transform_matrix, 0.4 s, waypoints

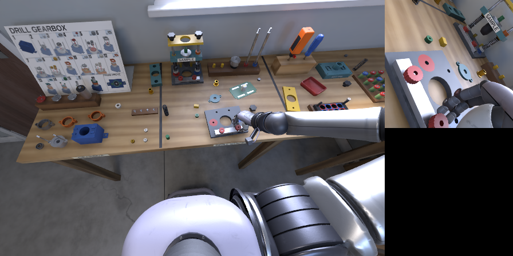R 388 -234 44, 0 0 -100, 92 38 0, 17, tips 13 24 104, 20 54 105, 5 53 105, -8 34 53. Base. Head -6 63. Camera 113 -9 614, 45 -4 -89, -10 -99 0
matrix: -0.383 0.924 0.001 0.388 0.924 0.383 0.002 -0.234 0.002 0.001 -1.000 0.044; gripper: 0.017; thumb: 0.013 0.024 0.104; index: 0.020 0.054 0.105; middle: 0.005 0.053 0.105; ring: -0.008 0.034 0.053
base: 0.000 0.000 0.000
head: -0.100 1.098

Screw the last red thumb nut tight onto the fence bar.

matrix: 0.282 0.959 -0.001 0.388 0.959 -0.282 -0.004 -0.235 -0.004 0.000 -1.000 0.044; gripper: 0.001; thumb: 0.014 0.037 0.101; index: 0.019 0.046 0.103; middle: 0.004 0.047 0.102; ring: -0.008 0.034 0.051
head: -0.099 1.096
